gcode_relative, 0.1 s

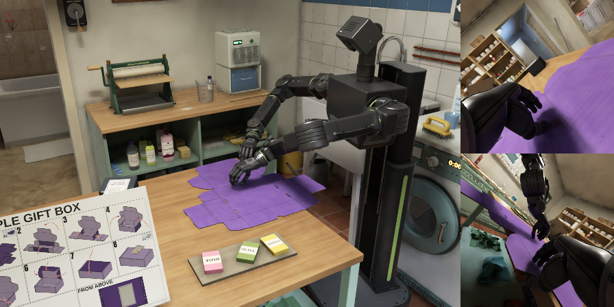R 435 -209 6, 27 42 -86, 47 73 50, 27, tips 12 19 105, 18 59 105, 3 59 105, -10 59 102, -23 61 92. L 544 -36 20, 38 2 -93, -93 -3 -38, 23, tips 12 -23 103, 18 -59 105, 3 -59 105, -10 -59 102, -23 -61 92. Base. Camera 943 1295 765, -25 -88 -41, -96 28 -3

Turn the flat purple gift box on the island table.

T1 G91 G1 X-0.8 Y1.7 Z8.4 A-0.8 B0.6 C0.1 S26.7
T2 G91 G1 X0.6 Y0.2 Z-1.4 A0.0 B0.0 C0.0 S27.6
